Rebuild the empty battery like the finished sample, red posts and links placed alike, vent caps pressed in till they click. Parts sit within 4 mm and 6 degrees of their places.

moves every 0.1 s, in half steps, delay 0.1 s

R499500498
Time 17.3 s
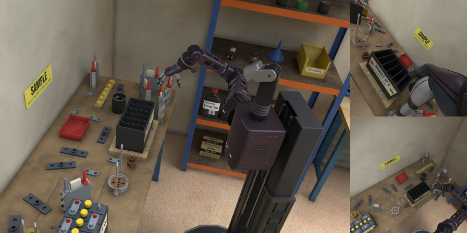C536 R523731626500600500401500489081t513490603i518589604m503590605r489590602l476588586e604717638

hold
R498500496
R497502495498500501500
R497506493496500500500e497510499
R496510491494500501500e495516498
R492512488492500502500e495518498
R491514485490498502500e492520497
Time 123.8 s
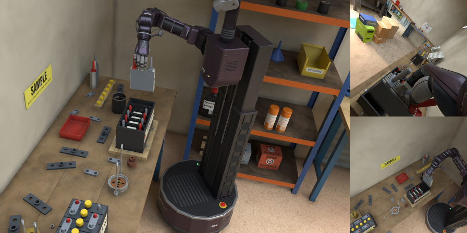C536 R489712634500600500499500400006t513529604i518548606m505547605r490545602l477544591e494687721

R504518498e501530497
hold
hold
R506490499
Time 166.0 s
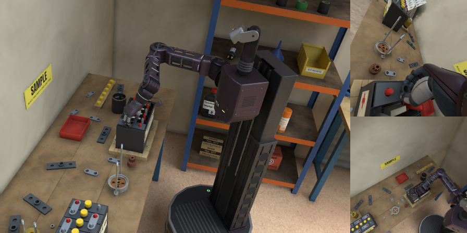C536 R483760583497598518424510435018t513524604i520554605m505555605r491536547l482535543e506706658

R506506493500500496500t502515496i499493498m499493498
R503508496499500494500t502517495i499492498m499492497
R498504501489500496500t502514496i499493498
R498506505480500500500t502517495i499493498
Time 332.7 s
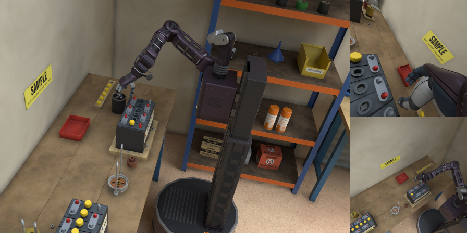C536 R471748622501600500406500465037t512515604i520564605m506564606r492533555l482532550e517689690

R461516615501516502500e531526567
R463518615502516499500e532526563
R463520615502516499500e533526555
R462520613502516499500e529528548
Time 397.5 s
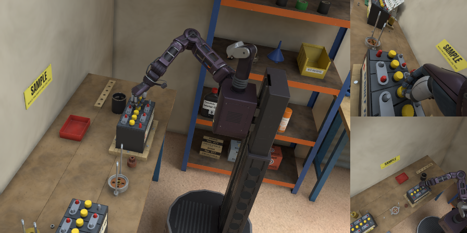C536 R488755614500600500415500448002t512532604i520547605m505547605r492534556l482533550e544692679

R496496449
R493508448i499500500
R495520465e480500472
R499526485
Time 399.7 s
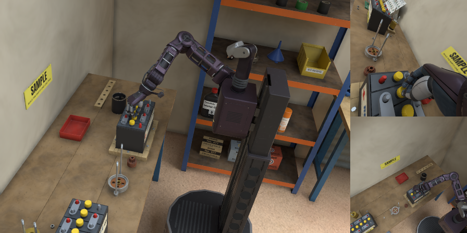C536 R485756594499600499415499448002t512532605i520546605m505547605r492534556l482533550e534690663

hold
Rt502499500i499500500
Rt502499500
hold
R498518501t502505499i500498499m500498499r500500499l500500499
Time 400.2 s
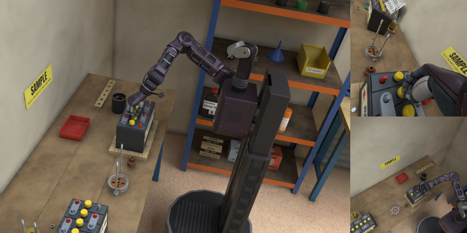C536 R485756593499600499415498447002t511532604i519546605m505546605r492534556l482533550e534691663

R499496503t503510497i499495498m500496498r500500497l501500498
R498484490t504516494i499492497m500493496
R494478469l501500498
R496488453t500495502i501503501m500503502r500500502l500500501e488490459
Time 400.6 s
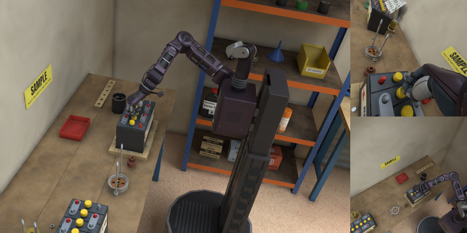C536 R485754593500600500415500448000t513538602i519543604m505544603r492534553l483533548e534690663

R495502447r500500502e484496452
R496514458i500503501
R497524475r500500501l500500501
R499526494
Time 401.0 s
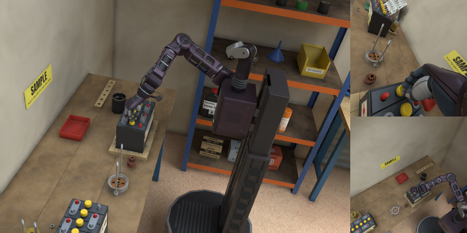C536 R483755584500600500415500448001t512533604i520546605m505547605r492534555l482533550e531689655

R502528499
R502530499
R500530500
hold
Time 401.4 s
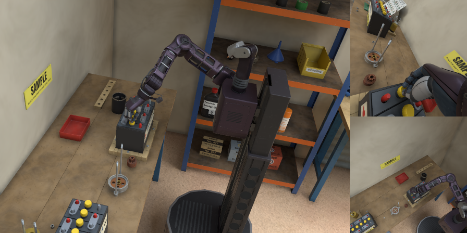C536 R484756584499600499415498448001t512533604i520547605m505546605r492534555l482533550e530690654

R500530500t501499501
Rt501498501
R500524500
R500500500
R500470500t501491501i501506501m501508501
R508444498t501476500i501517500m501522500
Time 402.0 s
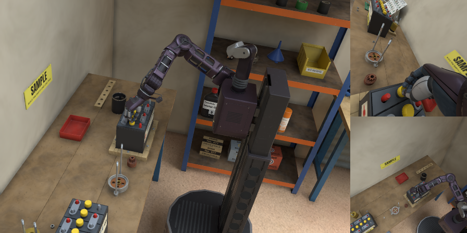C536 R483755584500600500415500448002t513533604i520547605m505547605r492534555l482533550e531690654

R521428497t500470500i500524501m500526500e524458504
R540424492t499477499i499523499m499522499e530450503
R557424489t499488499e537448507
R573428486e542448509
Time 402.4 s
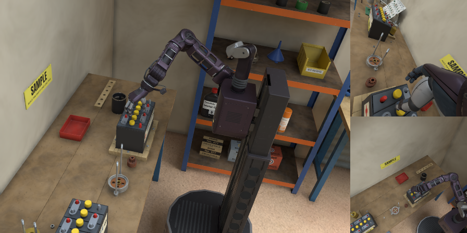C536 R488742583500600500415499448056t513504605i520572606m505573605r492534555l482533550e535683655

R580436487i500502500m500501500e541450507
R580446487e540454505
R574458488
R559470490
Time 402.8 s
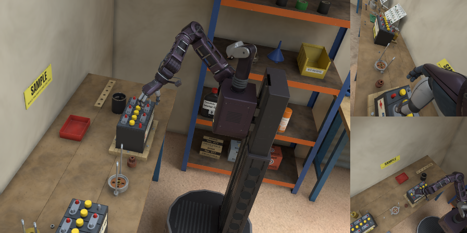C536 R503730581499600500415499448061t512503604i520576605m505576605r492534555l482533550e543674657

R544478490
R526488494
hold
hold
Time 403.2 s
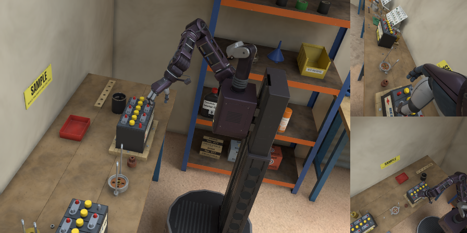C536 R511726580500600500415500448061t512503604i520576605m505576605r492534555l482533550e547669657

hold
hold
hold
R500502496
hold
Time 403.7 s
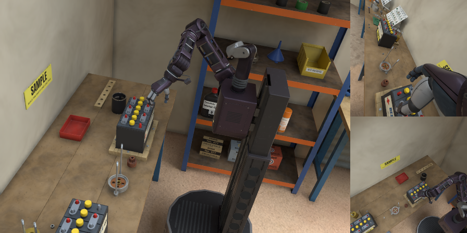C536 R511726580500600500415500448061t512503604i520576605m505576605r492534555l482533550e547669657

hold
hold
hold
hold
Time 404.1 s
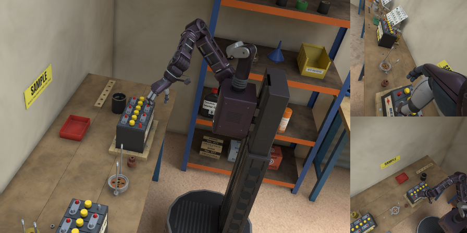C536 R510726580500600500415500448061t512503604i520576605m505576605r492534555l482533550e547669657

hold
hold
hold
hold
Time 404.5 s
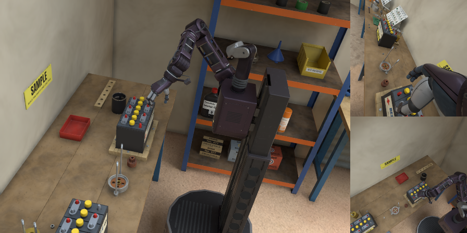C536 R510726580500600500415500448061t512503604i520576605m505576605r492534555l482533550e547669657

done
